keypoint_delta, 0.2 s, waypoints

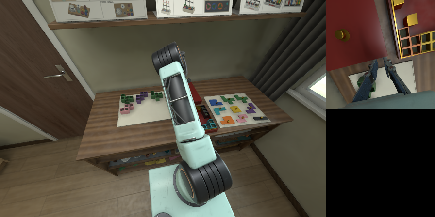R 102 628 653, 0 100 1, 18 1 -98, 22. Base. Camera 733, 0 77 64, 100 0 0

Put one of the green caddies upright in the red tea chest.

R442500528500500502500500502 B500500500
